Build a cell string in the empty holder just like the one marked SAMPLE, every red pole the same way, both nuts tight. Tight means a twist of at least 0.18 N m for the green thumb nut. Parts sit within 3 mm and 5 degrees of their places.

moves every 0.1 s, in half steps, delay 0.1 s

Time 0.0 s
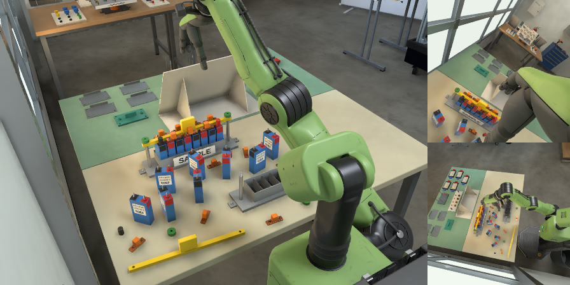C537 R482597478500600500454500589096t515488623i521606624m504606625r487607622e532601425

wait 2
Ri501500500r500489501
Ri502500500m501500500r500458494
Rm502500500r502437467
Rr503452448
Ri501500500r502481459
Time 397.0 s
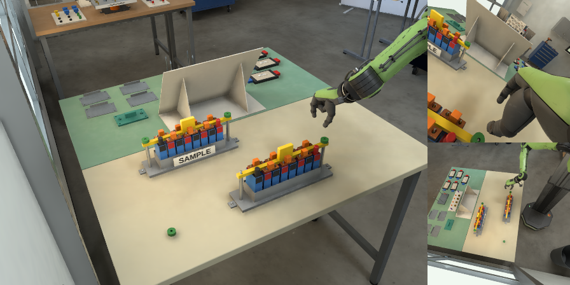C537 R575665506492599511454487588023t515520625i515573626m507544574r490540566e651588508

R455498578509498507500
R464498568507498507500
R475496553505500506500
R487496529
hold
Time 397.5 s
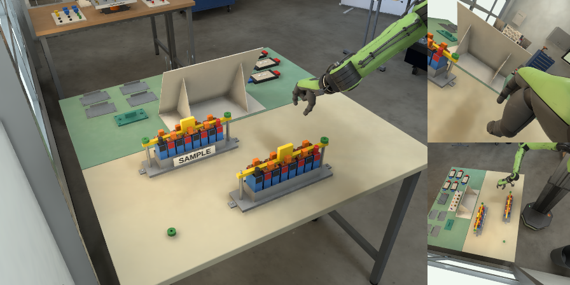C537 R565665524486598517454479586023t515520625i515574626m507544574r490540566e645586511

R498496500
hold
B500500501
B503500509
B508500525
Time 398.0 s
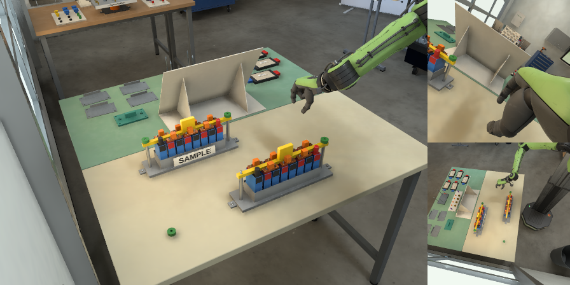C537 R564664525486597517454478586023t515520625i515574626m507544574r490540566e645585511

R496500498 B513500543
B517501556
R491502495 B520501564
B521501567
B520501564
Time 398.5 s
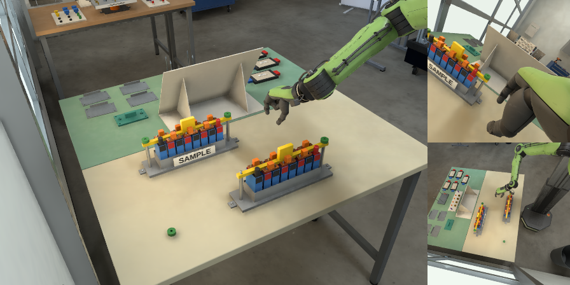C537 R536665506483597515440478577023t515520625i515574626m507544574r490540566e619586505

B518501557
B514501545
R504498502 B509500528
R504498504 B505500511
R507498505 B510500505
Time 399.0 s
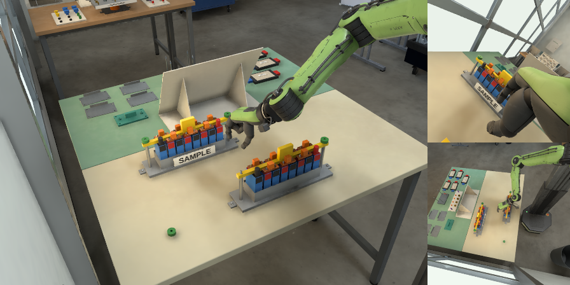C537 R509665478481597512427478565023t515520625i515574626m507544574r490540566e591586493

B522500510
B537501518
B549501525
R485504489 B556502528
B559502529
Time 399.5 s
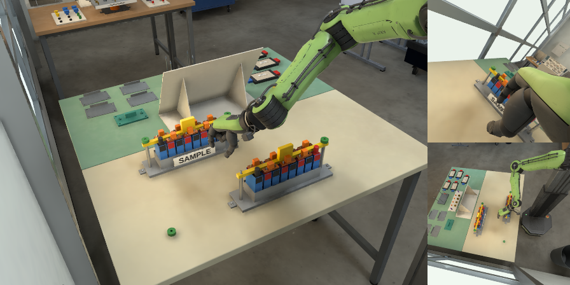C537 R493664465480597510424478561023t515520625i515574626m507544574r490540566e572585483

B556502527
B548501522
B537501517
R506498503 B523500511
hold
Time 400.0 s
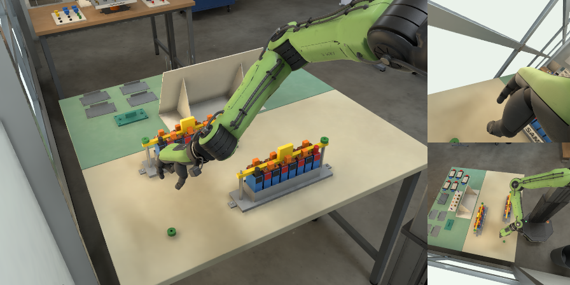C537 R461665436479597509418478553023t515520625i515574626m507544574r490540566e540586462

hold
hold
hold
hold
hold
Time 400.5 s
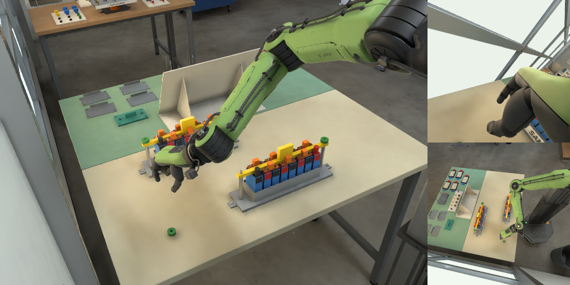C537 R461664435479597508418478553023t515520625i515574626m507544574r490540566e538585461

hold
R502498502
hold
hold
R498528498500500496500
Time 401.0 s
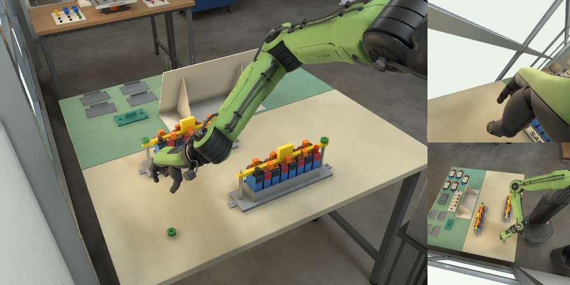C537 R460664434479597508418478553023t515520625i515574626m507544574r490540566e538585461

R498558498497502490500
R500580498495504488500
R498588498495502486500
R498592498497502486500
R498594498497502486500
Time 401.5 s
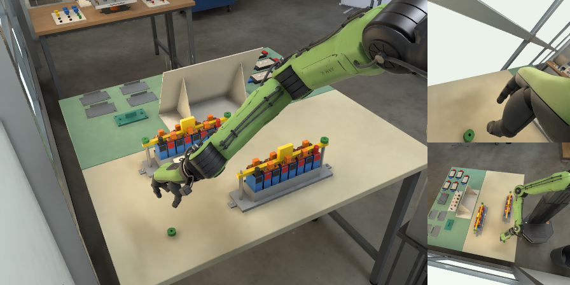C537 R460681434488599506417487555023t515520625i515574626m507544574r490540566e544603452

R498594498495502488500
R498588500495502490500
R498570502495500492500
R498550502496500496500
R500532504498500498500
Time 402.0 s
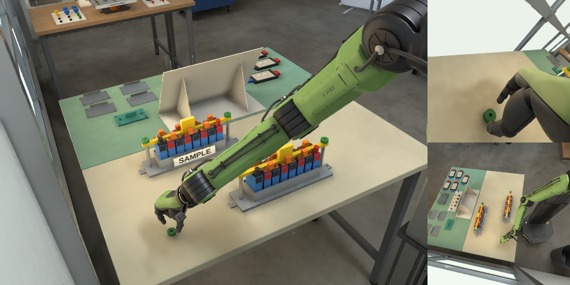C537 R460705433499600501417499556023t515520625i515574626m507544574r490540566e542617434

R500520502498500498500
hold
R500502500
hold
hold
R500498500
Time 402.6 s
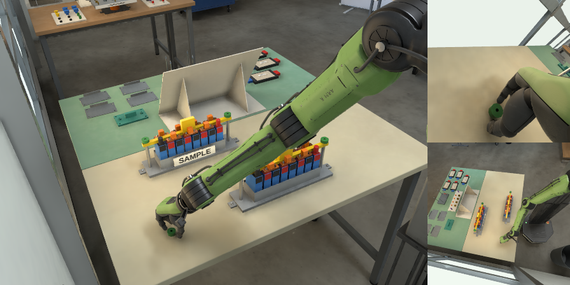C537 R460710433500600500417500556023t515520625i515574626m507544574r490540566e540619430

hold
Rt500507500i500494500
hold
Rt500507500i500494500
Rt500506500i500493500
Rt500505500i500493500
Rt500502499i500496499
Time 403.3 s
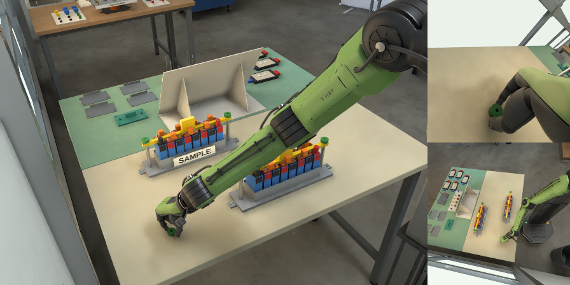C537 R460710433500600500417500556012t515528625i515567626m507544574r490540566e540619430

Rt500507497i501492497m500500499r500500499
Rt501513496i502488496m500500497r500500497
Rt501515496i502488496
Rm500500497r500500497
R500494500t501509498i501492498m500500497r500500497
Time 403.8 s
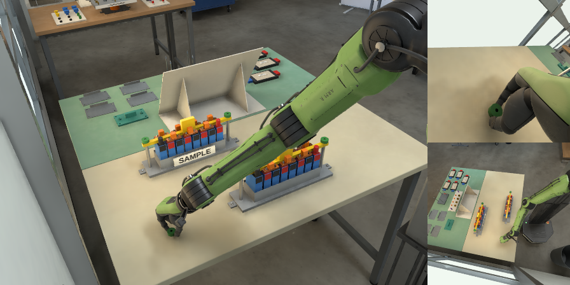C537 R460710433500600500417500556010t515529624i515564625m507544571r490540563e540619430

R500486498502500502500t501506499i501495499m500500497
R502470500m500500497r500501497
R502452500504500504500m500500497
R502428500505500508500r500501499
R504408498507500509500i501494498
